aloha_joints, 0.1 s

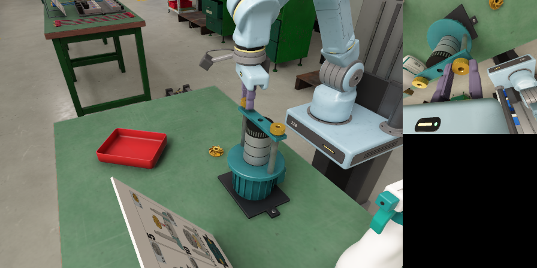R joints -5 27 18 80 -35 89 -165, 573 157 1063, -1 0 -100, -30 -96 0, 28. Torso joints 451. Camera 901 626 1364, -33 -74 -58, -90 43 -2
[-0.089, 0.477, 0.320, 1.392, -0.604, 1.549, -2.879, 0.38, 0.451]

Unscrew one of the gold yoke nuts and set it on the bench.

[-0.083, 0.481, 0.334, 1.382, -0.616, 1.559, -2.947, 0.00, 0.451]
